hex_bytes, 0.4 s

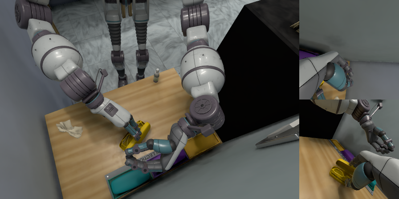R -65 653 191, 12 99 -9, 81 -15 -57, 65, tips 21 45 153, 30 128 154, 5 133 154. L -21 494 51, -100 5 -5, -7 -68 73, 5, tips 21 -45 153, 34 -70 154, 9 -71 155. Base. Camera 743, 6 90 43, 100 -6 0

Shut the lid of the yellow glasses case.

8017528328008008007C28008008007FE7ED80A80A7A180E800800800800800800F56800800800800800800800800800800800800
